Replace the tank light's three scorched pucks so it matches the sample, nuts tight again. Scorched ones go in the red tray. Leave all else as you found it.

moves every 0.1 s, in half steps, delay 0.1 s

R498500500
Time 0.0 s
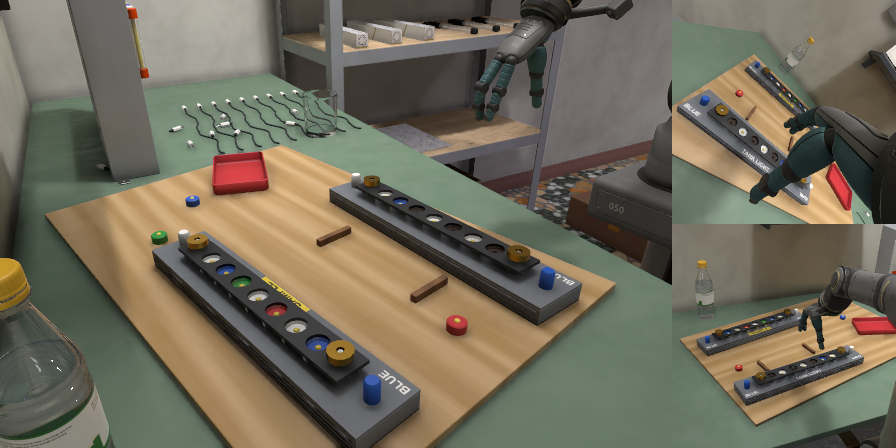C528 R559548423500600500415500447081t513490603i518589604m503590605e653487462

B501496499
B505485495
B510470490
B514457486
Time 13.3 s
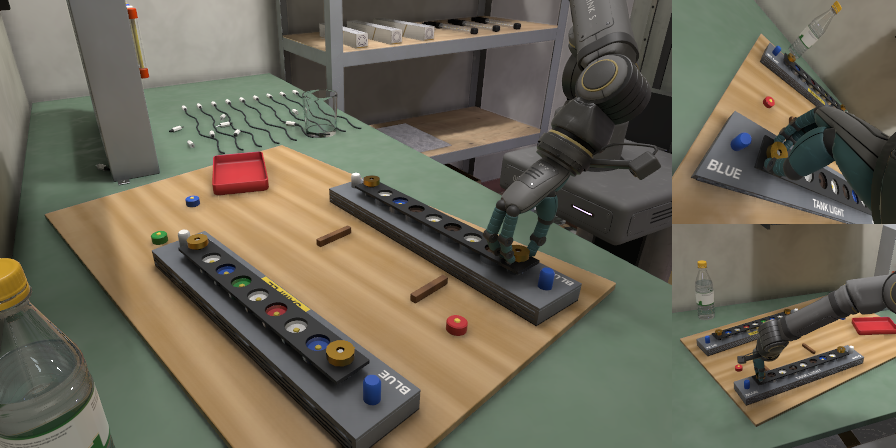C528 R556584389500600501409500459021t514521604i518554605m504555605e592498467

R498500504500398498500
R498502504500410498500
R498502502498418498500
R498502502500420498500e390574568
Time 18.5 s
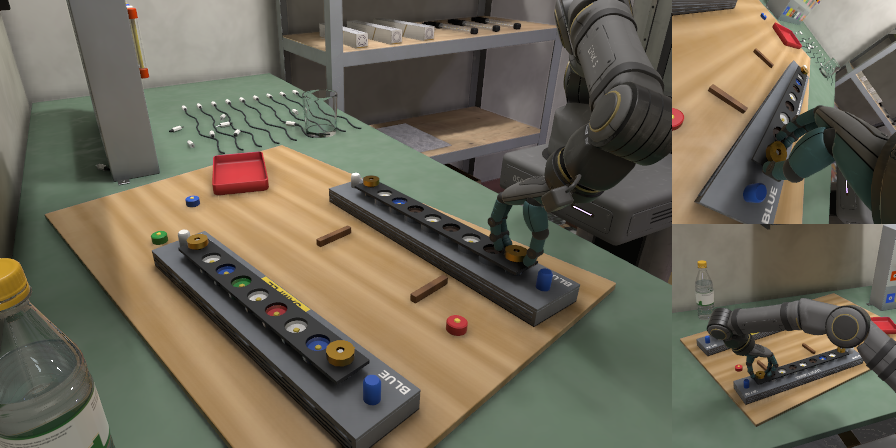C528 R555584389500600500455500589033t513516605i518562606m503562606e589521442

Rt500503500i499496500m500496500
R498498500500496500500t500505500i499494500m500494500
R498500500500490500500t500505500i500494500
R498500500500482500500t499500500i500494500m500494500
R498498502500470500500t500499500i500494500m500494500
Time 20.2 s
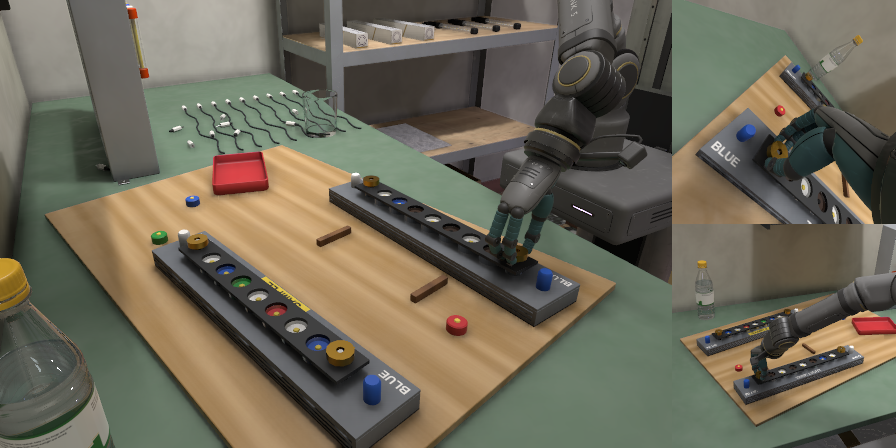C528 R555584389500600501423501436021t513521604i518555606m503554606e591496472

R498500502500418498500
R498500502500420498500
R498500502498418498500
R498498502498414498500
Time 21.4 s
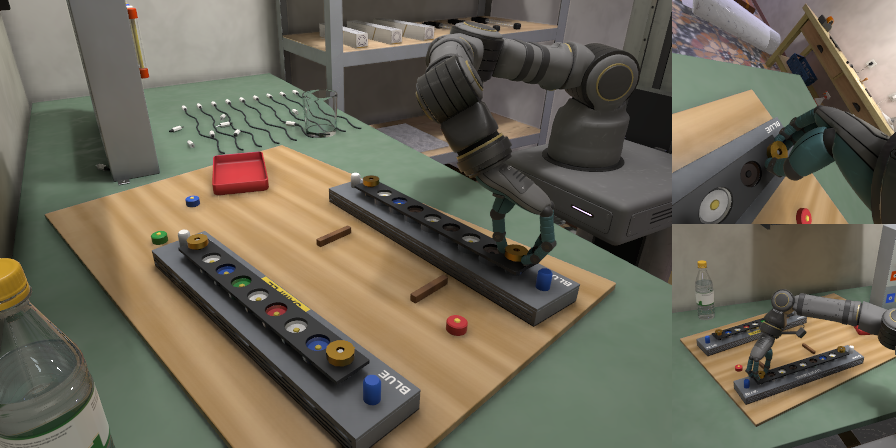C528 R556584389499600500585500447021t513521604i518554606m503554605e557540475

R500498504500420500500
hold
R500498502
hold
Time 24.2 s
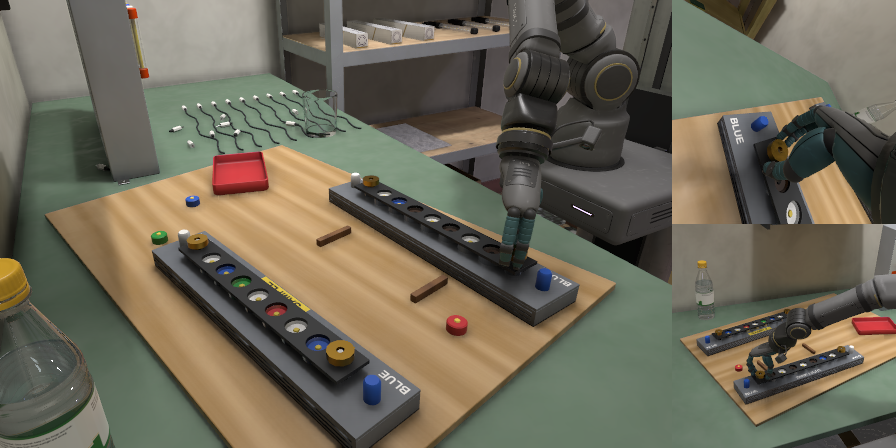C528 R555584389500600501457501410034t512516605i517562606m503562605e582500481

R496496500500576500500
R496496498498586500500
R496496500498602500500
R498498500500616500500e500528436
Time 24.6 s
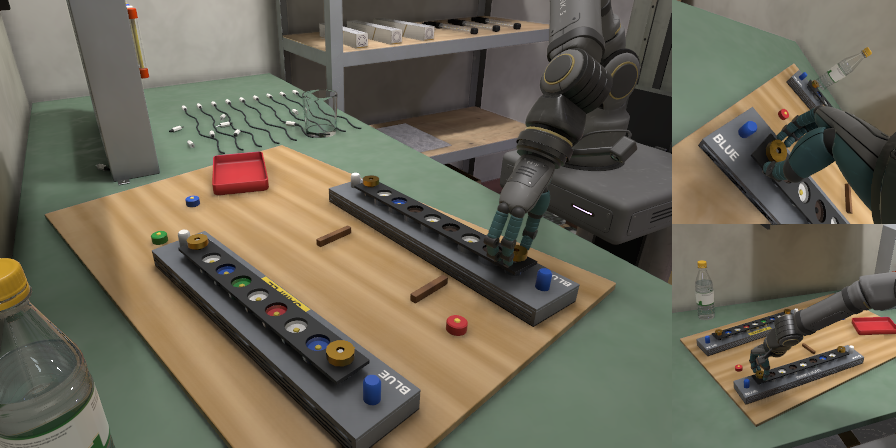C528 R555583389501600501421501439034t512516605i517562606m503562605e592496472

R498500502500626502500
R498502502500630500500
R498500502500632500500
R500502502502632500500
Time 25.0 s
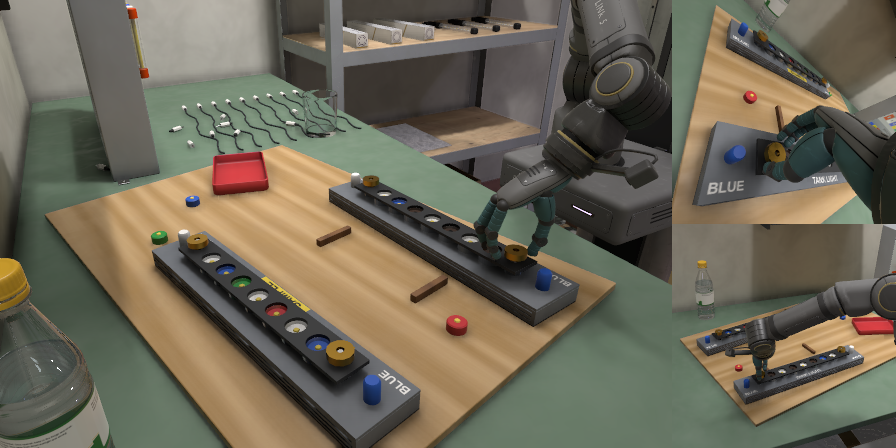C528 R554583389500600499400500510034t512516605i517562606m503562605e592502460

R500502504502630500500e483592417
R502502504502622500500
R500500506500584500500
R500498504500542500500
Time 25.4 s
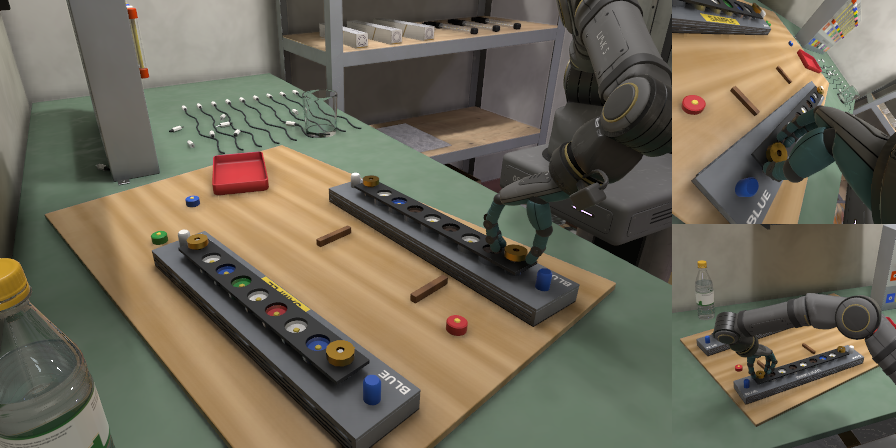C528 R554583389500600500439500579034t512516605i517562606m503562605e589517445

R498498504500510500500
R498498502
hold
Rt500504500i500496500m500498500
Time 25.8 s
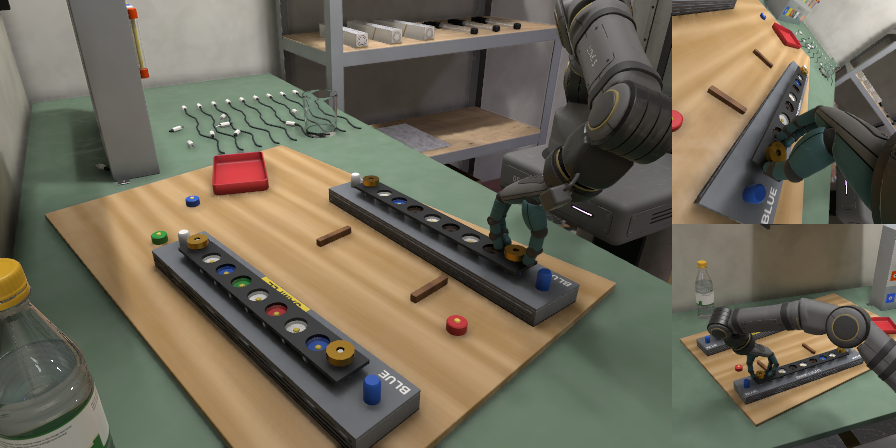C528 R555583389500600500454500589034t512516605i517562606m503562605e589521442

R498500500500496500500t500506500i500494500m500496500
R500500500500492500500t500506500i500494500m500496501
R500500500500482500500t500501500i500494500m500496501
R500498502500470500500t500499500i500494500m500495500
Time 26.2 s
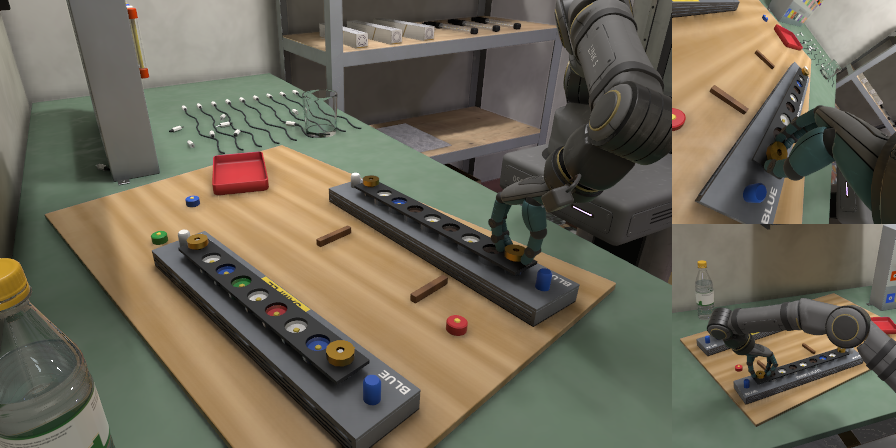C528 R555583389500600500452500588026t512520605i517557606m503559605e589521442

R498498502500444500500i500498500m500494500
R498498500500420500500m500494499
R500498500500398500500t500504499i500495499m500499499e505428562
R500498500500388500500t500510498i500492498m500499499
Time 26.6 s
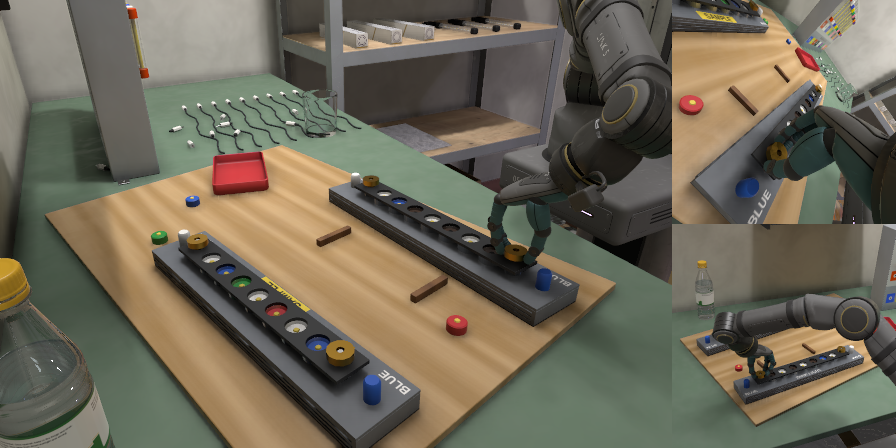C528 R554583389500600500428500570024t513518605i517555606m503554606e590514447

R500498500500382500500t501514497i500490497m501497498
R502498500500380498500t501514497i500490497
R502498502500380498500t501514497i500490497m501496499
R500498502500382498500i499490497m500496499
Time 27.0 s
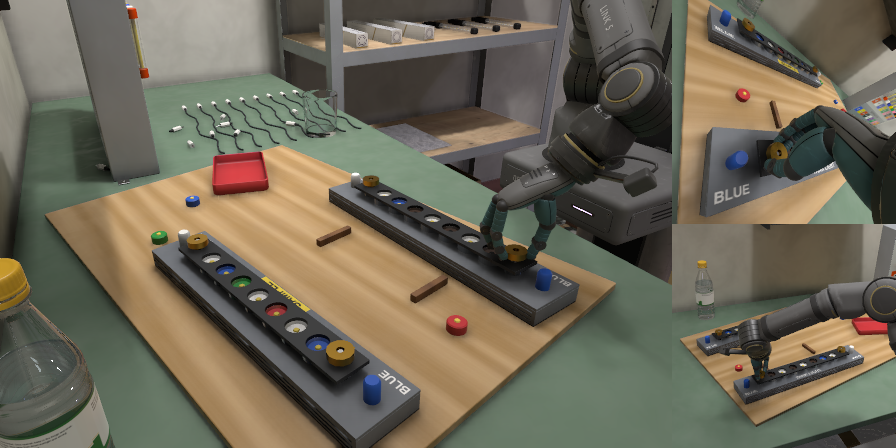C528 R555583388500600500400500504021t513520605i518553606m504555605e592502460

R500498502500384500500e496474568
R500500502500390498500m500495498
R500500504498400498500
R498502504498410498500
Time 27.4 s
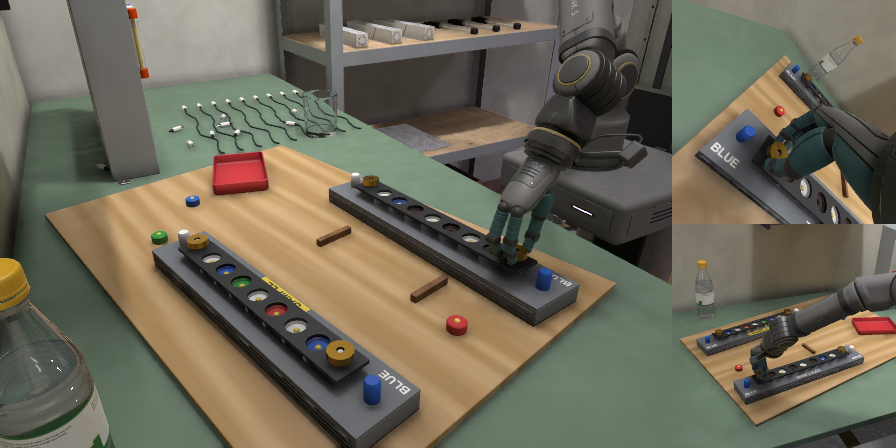C528 R555583388500600501423501436021t513521605i518554606m503555605e591496472

R498502502498418498500e408546565
R498500502500420498500
R496500502500418498500
R496498502500414498500
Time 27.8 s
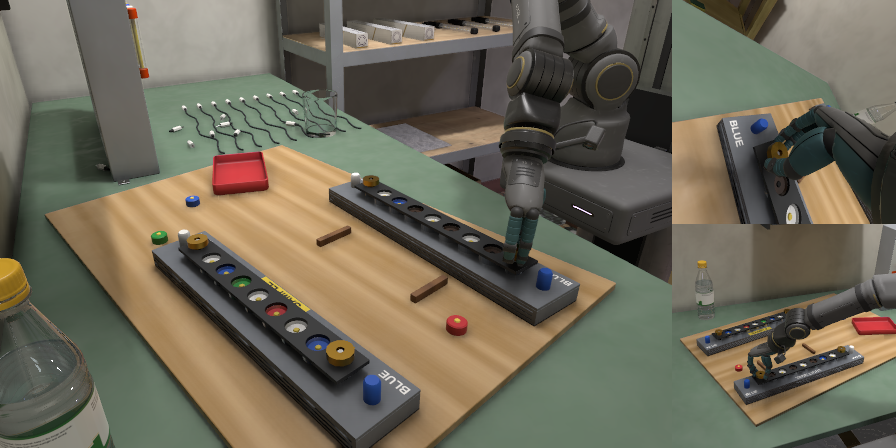C528 R556583389499600501467501405021t513521605i518554606m503554605e578502483

R496498502500402498500
R496498502500390496500
R496500502500382496500
R496500504500380496500e468606430
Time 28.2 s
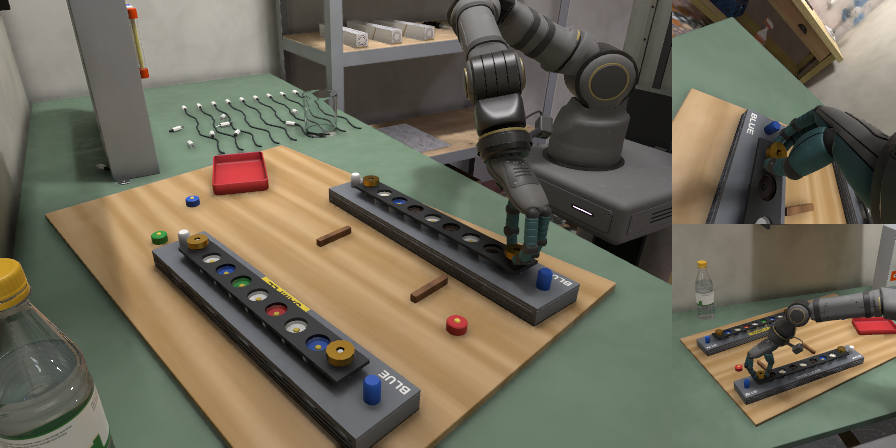C528 R556583389498600501526501404021t514520605i518554606m504554605e560524489

R498500504502380498500
R498500504502380498500
R498500504502380498500
R498498504502386498500t499513497
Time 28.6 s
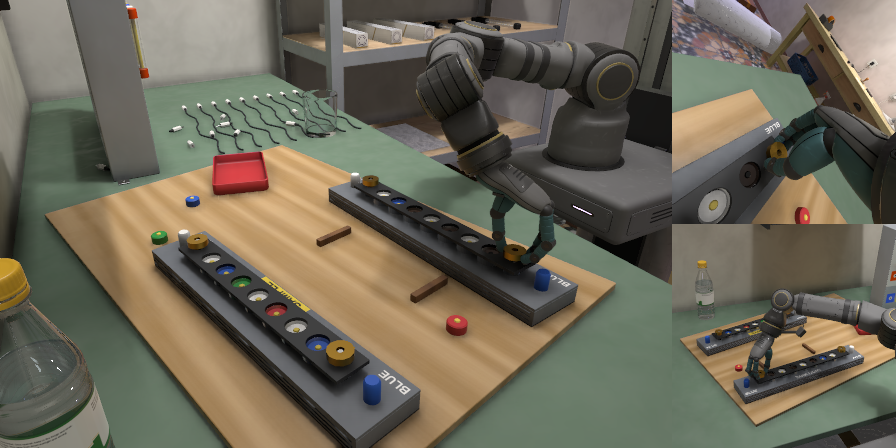C528 R555583389498600500585501447021t514520605i518554606m504554605e557539474

R500498504502422498500
R500498502502462498500
hold
hold
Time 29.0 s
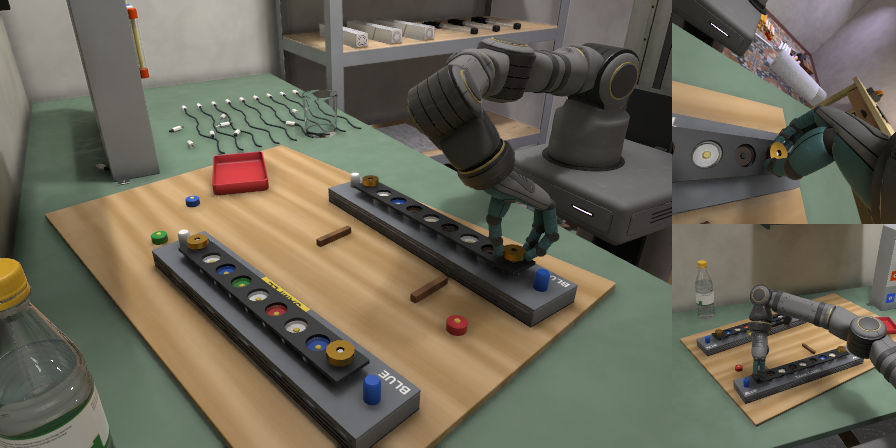C528 R555583389500600499600500497021t513520605i518553606m504554605e564542457

hold
R498500500500502500500t499510498i500492498m500497499
R496500500500506500500t500504499i500497499m500499499
R496498500500518500500t500499500i500501500m500501500
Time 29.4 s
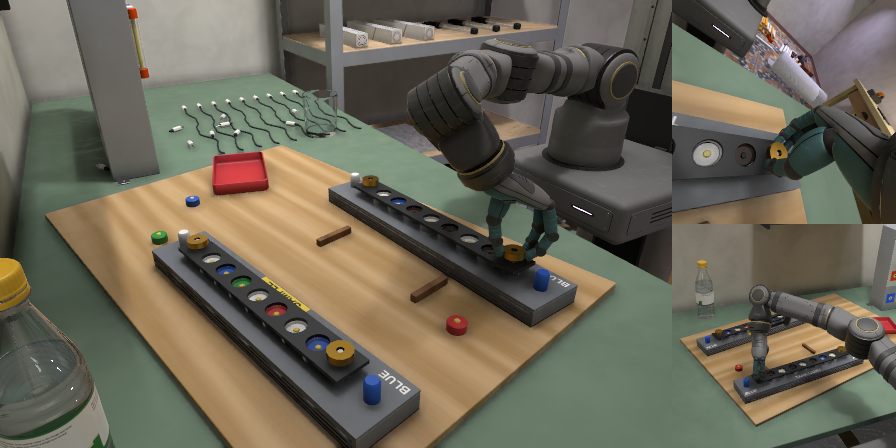C528 R555583389500600500600500497022t513520605i518554606m503554605e564542456

R496498500500534500500m500501500e476504537
R496500500500566500500t500498500i499501500m500501500
R498500500500598500500t500497500i499502500m500502500
R498498500500622500500t500495500i500506500m500506500
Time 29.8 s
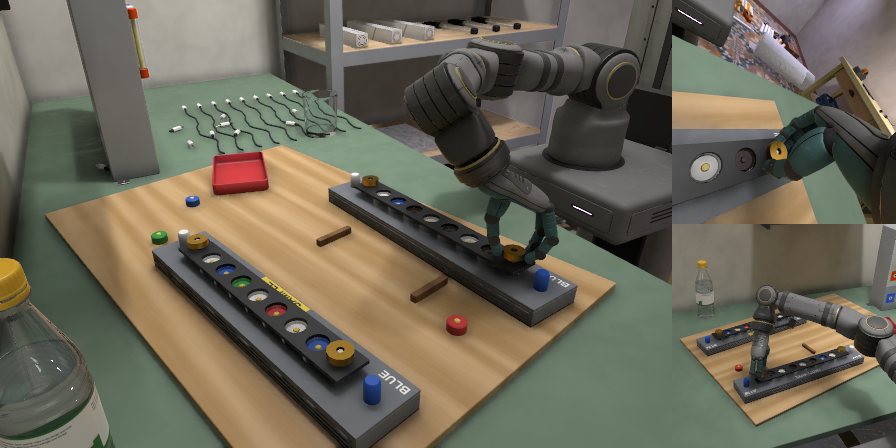C528 R555583389499600500596501471026t513518605i518557606m503557605e561542462

R500500502500630500500t500497500i500507499m500506500
R500500502498632498500t500499500i500506499m500504500e504426610
R502500502498630498500t500501500i500502499m500501500
R502500500498620498500i500499500
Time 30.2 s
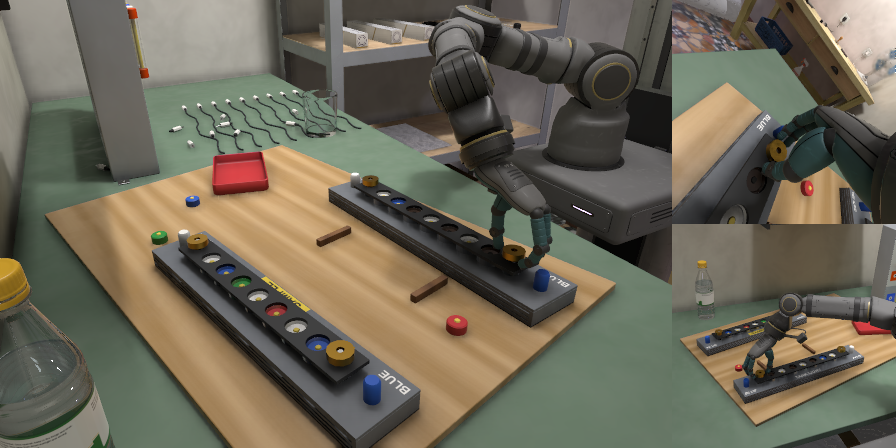C528 R554583389499600501546501411035t513515605i518564605m503562606e557533484

R500500500498608500500e572372506
R498500500498592500500
R498500500498580500500
R500498500498570500500
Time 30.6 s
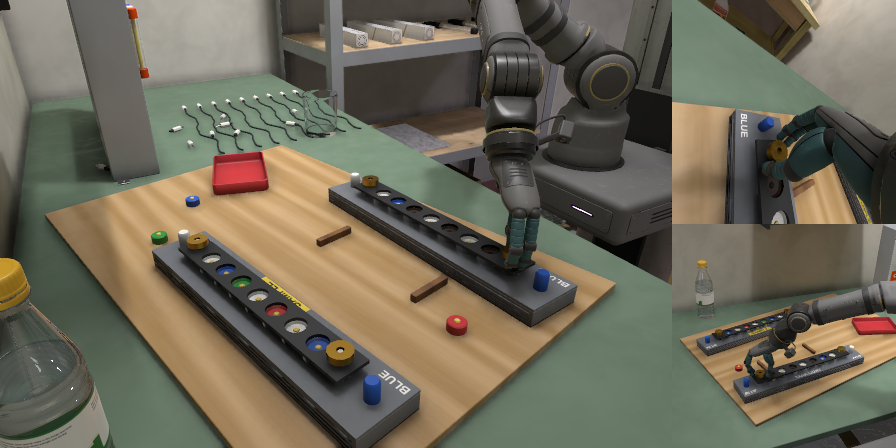C528 R555583389500600501482501402034t513516605i518562606m503562606e568512488

R500498500500568500500
R498496500500568500500
R498496500498570500500
R498496500498576500500
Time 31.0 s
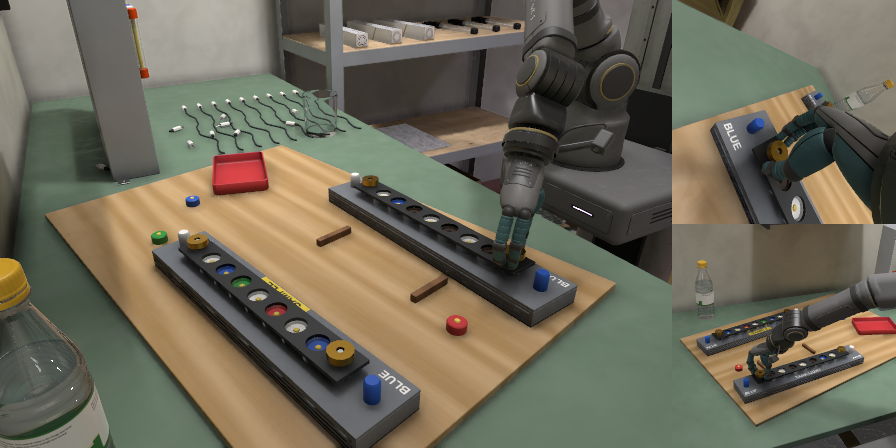C528 R554584388500600501443501418034t513516605i518562606m503562606e585498478

R498496500498584500500e532496456
R496498500500602500500
R496500500500618500500
R498500500500628500500
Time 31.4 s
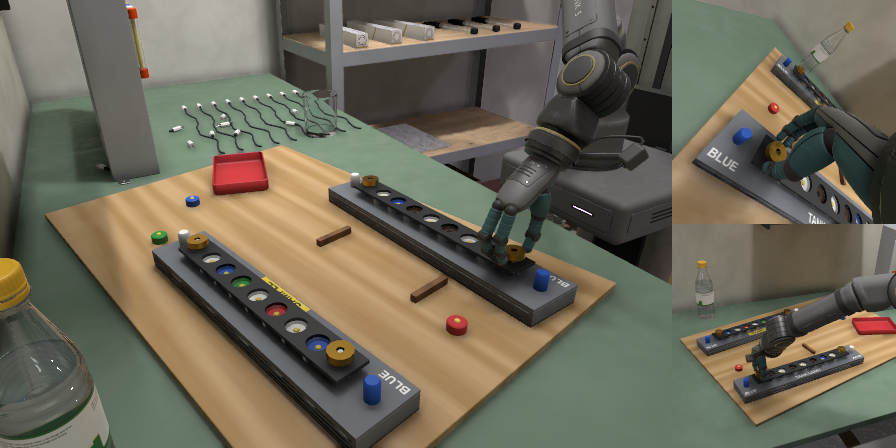C528 R554583388501600500408501461034t513516605i518562606m503562606e592497470

R500500502500630500500
R500500504500630500500
R500500504502630500500e483580415
R500500502502630500500
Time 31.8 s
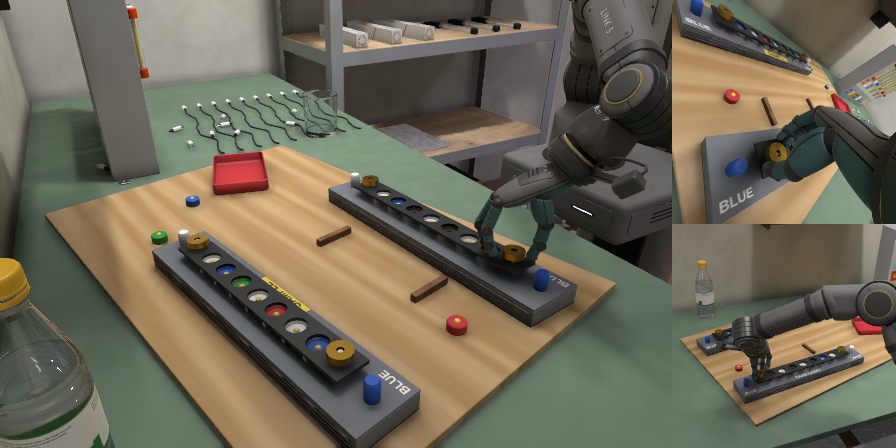C528 R554583388500600499408501540034t513516605i518562606m503562606e591505455

R500502504502624500500
R500502504500584500500
R500500504500540500500
R498498504500510500500
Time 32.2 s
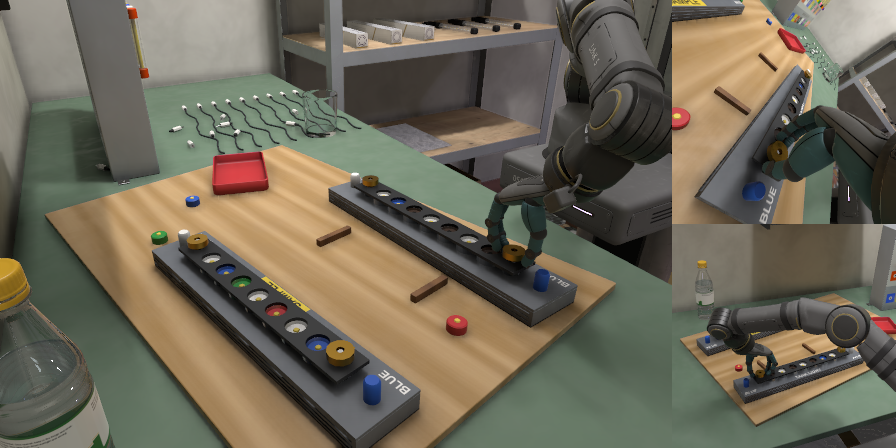C528 R554583389500600500453500588034t513516605i518562606m503562606e589521442

hold
hold
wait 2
R498498500500496500500t499506500i500494500m500494500
R498498500500490500500
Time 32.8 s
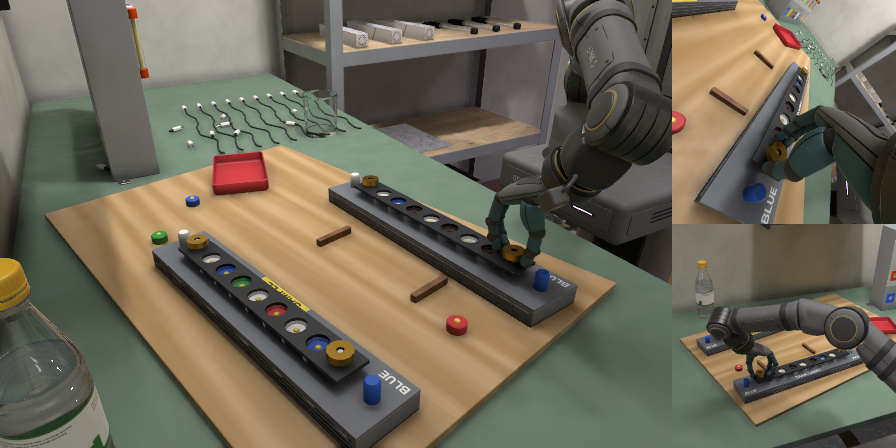C528 R554583389500600500454500589034t513516605i518562606m503562606e589522441

R500498502500482500500t500506500i500494500m500494500
R500498502500470500500t500501500i500494500m500494500
R498498502500446500500i500494500m500497500
R498498500500420500500t499506498i500497499m500499499e503440548
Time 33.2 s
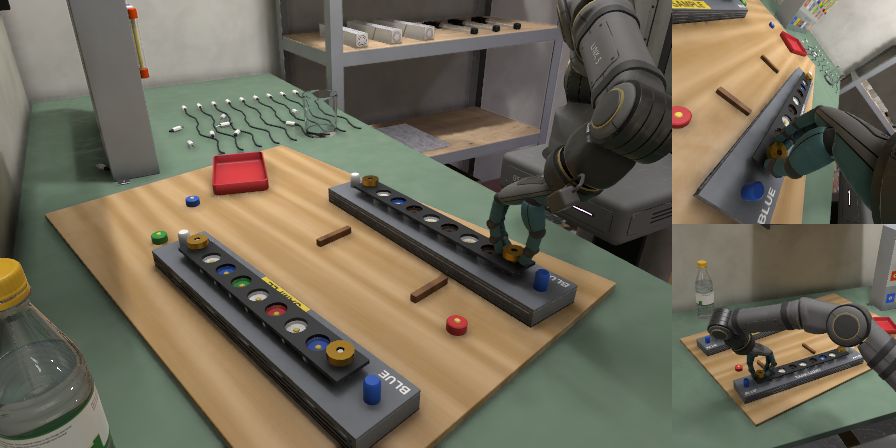C528 R554583389500600500446500584024t513520605i518556606m503556606e589519443

R500498500500398498500t500512497i500495498m500498498
R500498500500386498500t501516496i500494497m500497498
R500498502500382500500
R500498502498382500500
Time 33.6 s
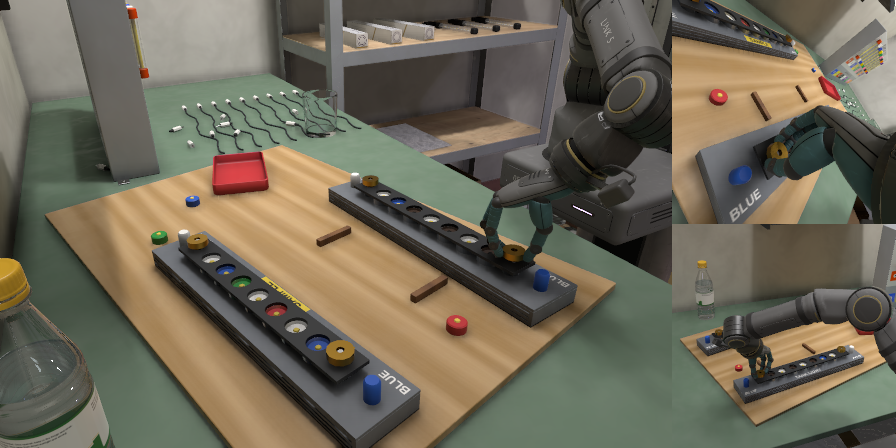C528 R554583388500600500409500541022t513521605i518554605m503555605e590508453

R500498502498382500500t500514497i499493498
R498498502500382500500t500513497e502462576
R498498502500384500500
R498500502500388498500
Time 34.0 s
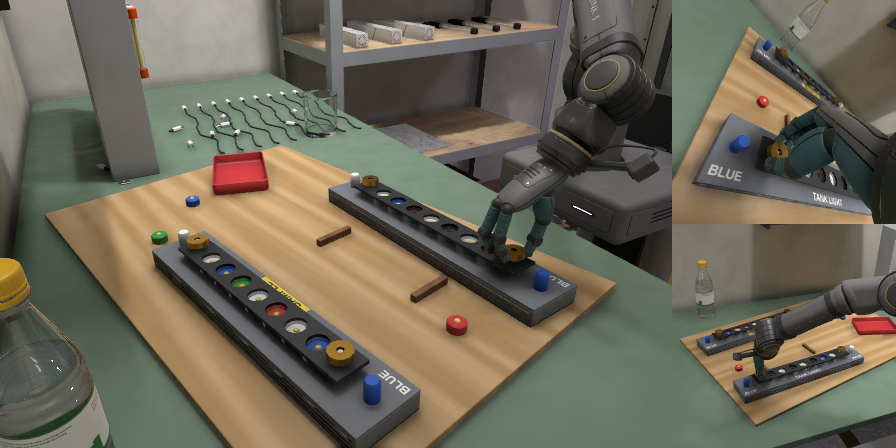C528 R555583388500600500405500468021t514522605i518555605m503556605e593498466

R498500502500398498500
R498500502500410498500
R498500502500418498500e408546565
R498500502498420498500
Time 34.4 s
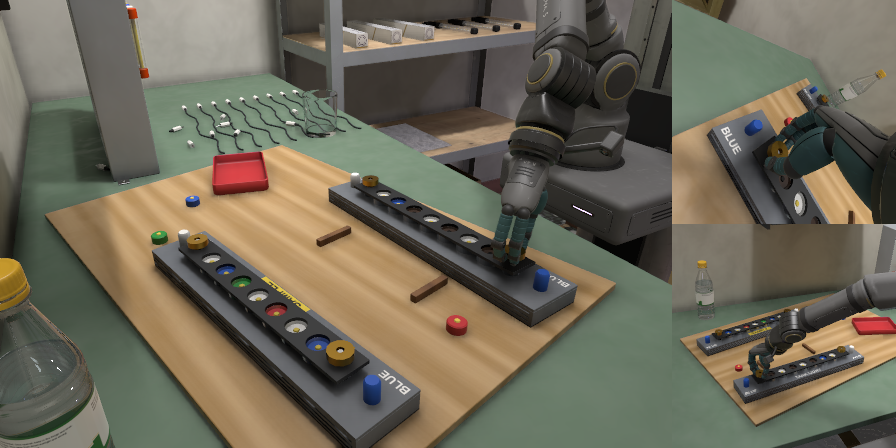C528 R555583388500600501445501417021t514522605i517555605m503556605e587497477

R496498502498418498500
R496498502498414498500
R496498500500402498500t499512497m501495499
R496498500500390498500
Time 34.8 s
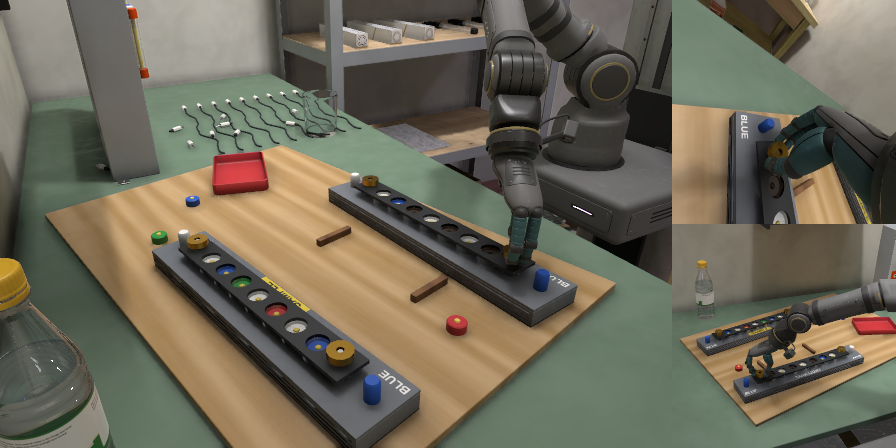C528 R555583389499600501493501400021t513522605i517555605m503556605e568512488

R496498502500382496500
R498500502500380496500
R498500502500380498500e493578402
R498500502502380498500
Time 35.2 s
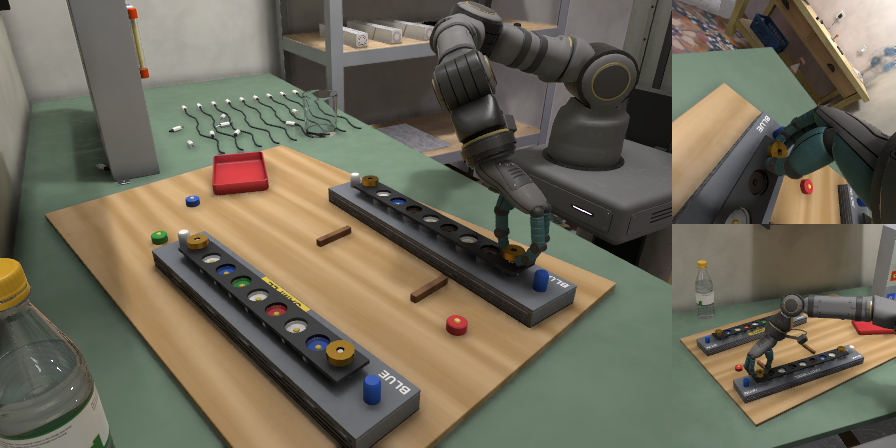C528 R555583389499600500559501420021t513522605i517555605m504556606e557534484

R498500502502378498500
R500498502502386498500
R500498502502420498500
R502498502502462500500
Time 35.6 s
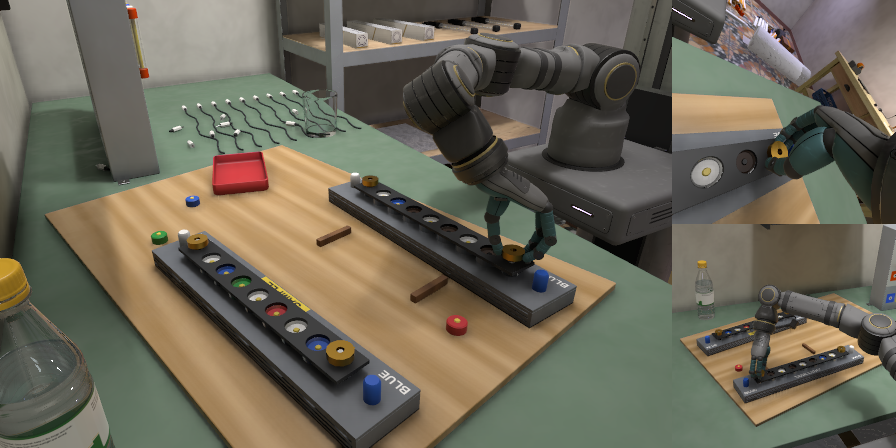C528 R554583389500600499598500482021t513522605i517555605m504556606e561542461

hold
hold
hold
R500498500502504500500t499507498i500496499m500498499
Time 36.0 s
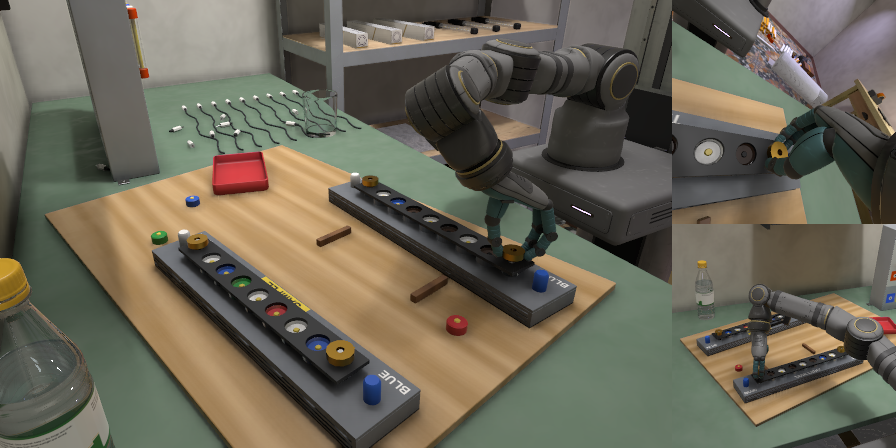C528 R554583389500600500600500498021t513521605i517555605m504556606e565542455

R500498500500508500500t500501500i500501500m500501500
R500498500500518500500t500499500
R500498500500532500500t500499500i500502500m500502500
R500500500500566500500t500498500i500502500m500502500e460494580
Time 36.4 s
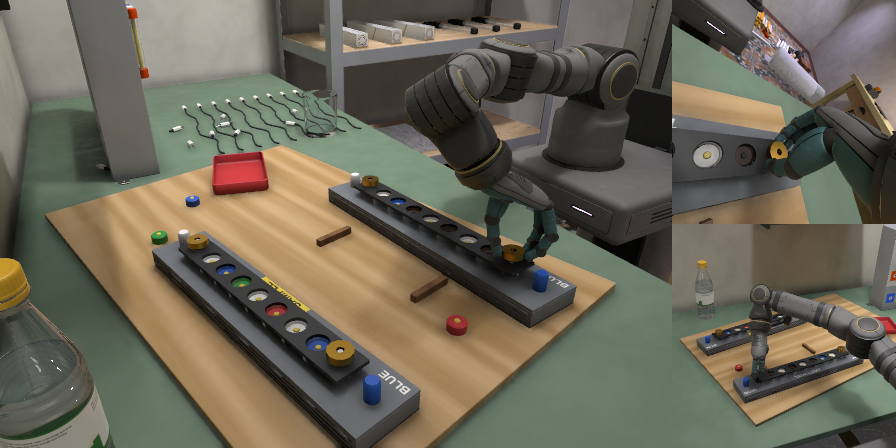C528 R554583389499600500600501491025t513520605i518556605m504557606e564542457

R500500500500598500500t500498500i500503500m500503500
R500498502500618500500t500496500i500505500m500505500
R500498502498622498500t500498500i500504500m500503500e479456623
R500500500498622498500
